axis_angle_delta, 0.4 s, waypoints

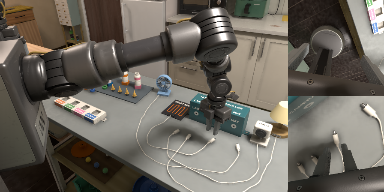R 116 -754 68, 0 1 -100, -94 -35 0, 24. L 383 -55 366, 0 0 -100, 0 -100 0, 110. Base. Camera -495 -328 665, 83 -21 -52, -27 -96 -5

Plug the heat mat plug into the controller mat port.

right position: 0.0 -0.1 -5.3; rotation: -0.72 -0.69 -0.14 0.3
left position: 0.0 0.0 0.0
base: 0.0 0.0 0.0
